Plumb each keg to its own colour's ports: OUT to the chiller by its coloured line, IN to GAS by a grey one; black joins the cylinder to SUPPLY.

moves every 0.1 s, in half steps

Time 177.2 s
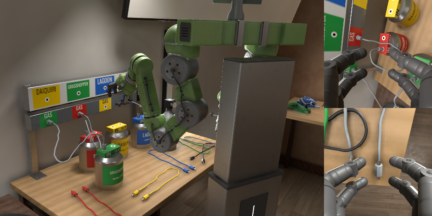C517 R603678691501600500553500585034t518475646i518525646m482525647r482475647e605608615 L452592581454568557566569471034t519525647i518475647m482475646r482525647e506620531

L501500503
R502502501t500501500i500499500m500498500r500502500
R507524497500504500500i500498500
R511552493500510500500t500506499i500491498m500491498r500509498
R510558492t500503500i500497500m500498500r500503500
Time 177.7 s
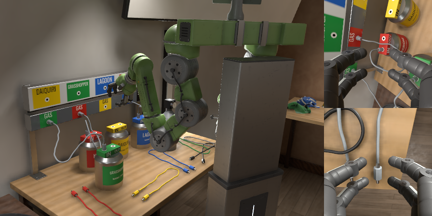C517 R604684691501600499556501583029t518477646i518522646m482522646r482478646e605609615 L452592582454568556566569471034t519525647i518475647m482475646r482525647e506620531

R504546498t500504499i500494498m500493498r500507498
R500534500t500499501i500502501m500502501r500498501
R500524500
R499512497
R500504496
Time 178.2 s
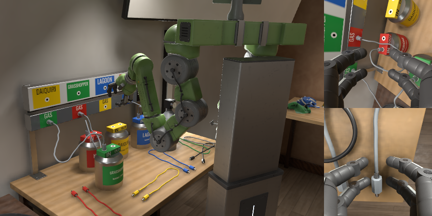C517 R605692691501600499557500582026t518478646i518520646m482520646r482479646e605610617 L452592581454568556566569471034t519525647i518475647m482475646r482525647e506620531

R500504496
Rt500501500i500500501m500499500r500501500
Rt500504500i500496500m500496500r500505500
hold
Rt500505500i500496500m500495500r500505500
